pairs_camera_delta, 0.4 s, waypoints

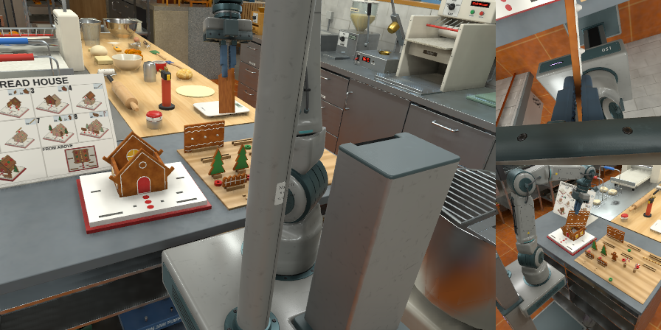R -47 -223 931, 1 99 11, 96 -4 27, 6. Base. Camera 603, 8 -89 -46

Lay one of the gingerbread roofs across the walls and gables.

position x=+2 y=+35 z=+50 rotation rx=-3.8 ry=+0.8 rz=+5.4 grip=-6 | base forward=+0 left=+0 turn_left=+0.0
